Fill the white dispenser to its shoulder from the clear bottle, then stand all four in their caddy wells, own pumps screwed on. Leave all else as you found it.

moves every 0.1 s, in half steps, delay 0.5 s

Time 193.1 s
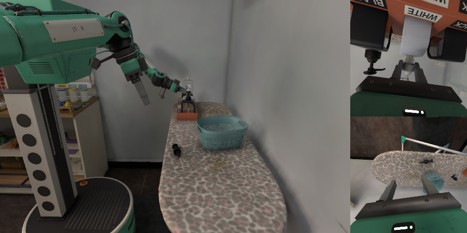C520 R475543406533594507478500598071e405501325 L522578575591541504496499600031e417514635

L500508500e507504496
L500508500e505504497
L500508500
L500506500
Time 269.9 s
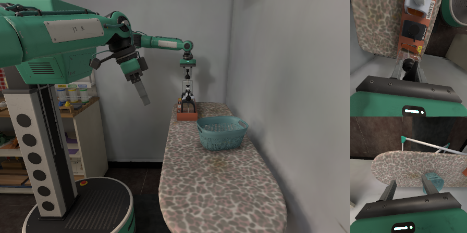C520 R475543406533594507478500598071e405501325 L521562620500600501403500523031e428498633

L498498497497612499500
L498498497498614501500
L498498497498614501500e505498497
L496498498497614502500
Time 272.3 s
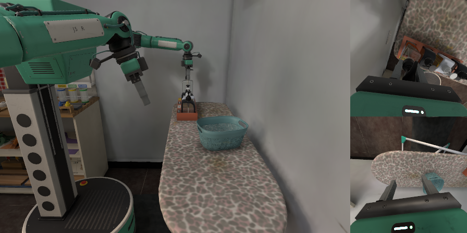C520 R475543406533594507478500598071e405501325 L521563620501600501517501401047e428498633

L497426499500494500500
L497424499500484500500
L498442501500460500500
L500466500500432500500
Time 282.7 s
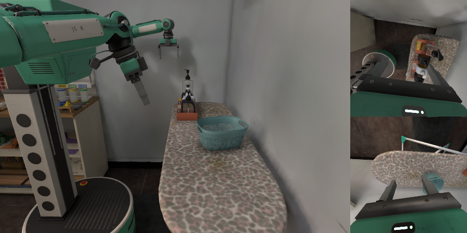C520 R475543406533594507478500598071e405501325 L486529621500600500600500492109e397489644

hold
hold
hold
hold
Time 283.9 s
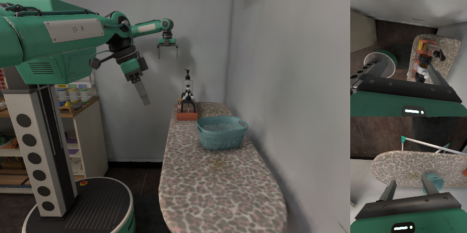C520 R475543406533594507478500598071e405501325 L486529621500600500600500492109e397489644

hold
hold
hold
hold
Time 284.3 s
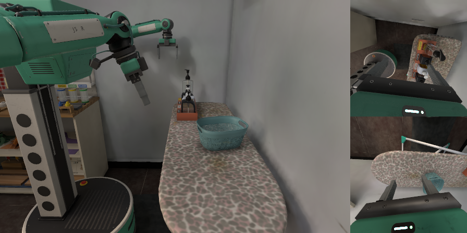C520 R475543406533594507478500598071e405501325 L486529621500600500600500492109e397489644

done
